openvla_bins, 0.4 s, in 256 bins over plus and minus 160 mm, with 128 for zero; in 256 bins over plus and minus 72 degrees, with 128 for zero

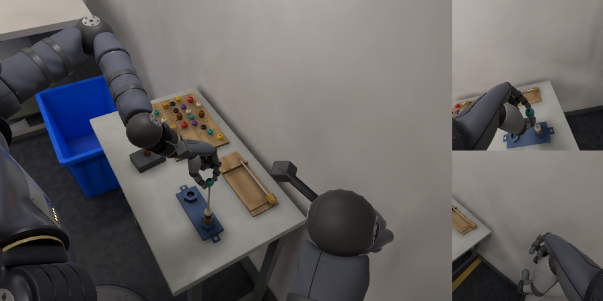R 185 155 565, -6 67 74, 78 -43 45, 21, tips 16 22 106, 17 73 107, 6 44 74, -10 40 66, -22 39 59. L -42 74 837, 21 83 52, -72 48 -49, 8, tips 15 -32 124, 16 -64 125, 6 -45 62, -10 -43 56, -22 -42 51. Base. Camera 895, 6 -67 -74

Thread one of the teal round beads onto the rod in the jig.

128 128 128 128 128 128 56 128 128 128 128 128 128 128 128 128 128 128 128 128 128 128 124 158 161 128 128 128 0 128 128 128 128 128 128 128 128 128 128 128 128 128 128 128 128 128 128
